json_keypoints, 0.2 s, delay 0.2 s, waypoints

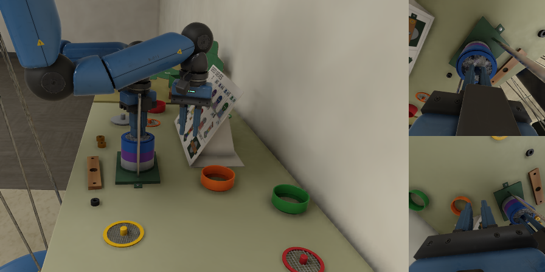R 452 -222 194, 0 1 -100, -87 50 1, 22. L 374 -39 123, 0 0 -100, -96 -26 0, 14. Base. Camera 104 -940 513, 44 81 -38, 89 -44 9
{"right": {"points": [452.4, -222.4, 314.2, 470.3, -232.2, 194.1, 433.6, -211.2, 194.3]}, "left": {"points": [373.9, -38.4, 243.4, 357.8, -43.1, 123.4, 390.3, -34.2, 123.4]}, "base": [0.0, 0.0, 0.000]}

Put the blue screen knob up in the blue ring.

{"right": {"points": [451.8, -221.4, 314.1, 470.4, -232.3, 194.2, 433.8, -211.3, 194.0]}, "left": {"points": [374.0, -38.2, 226.7, 364.6, -41.1, 106.7, 383.9, -35.9, 106.7]}}
